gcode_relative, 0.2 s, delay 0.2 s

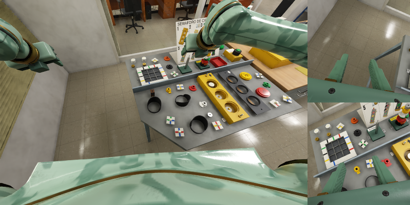R 530 -194 318, 65 1 -76, 1 -100 0, 56. L 480 384 316, 58 28 -77, 43 -90 0, 44. Base. Camera 108 -3 586, 53 -3 -85, -6 -100 0

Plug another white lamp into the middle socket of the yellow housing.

T1 G91 G1 X-0.2 Y-0.6 Z0.0
T2 G91 G1 X-0.2 Y-0.6 Z0.3
M100 (base) 3.8 16.8 -0.5
